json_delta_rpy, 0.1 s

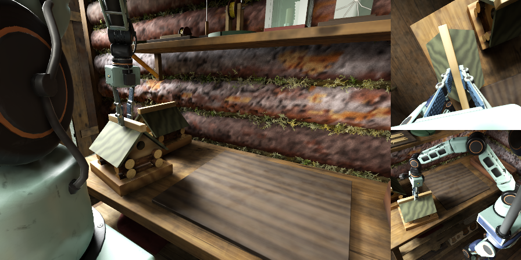R 462 409 211, 3 13 -99, 98 -18 0, 21. Base. Camera 3 -214 391, 78 55 -29, 57 -82 -1

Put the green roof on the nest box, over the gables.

{"arm": {"position": {"x": 0.0, "y": 0.2, "z": -1.1}, "grip": 0.00}}
